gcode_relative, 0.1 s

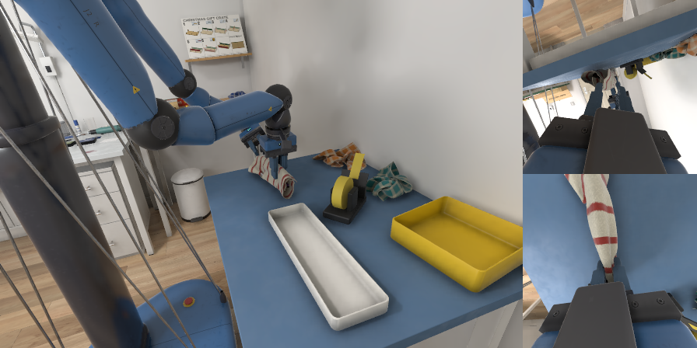R 470 10 59, -2 14 -99, 99 12 0, 16. L 469 239 59, 6 -94 -34, 88 -11 46, 27. Base. Camera 275 -688 397, 18 89 -42, 97 -24 -10

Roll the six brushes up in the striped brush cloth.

T1 G91 G1 X0.0 Y0.0 Z0.0 A0.0 B0.0 C0.0 S8.4
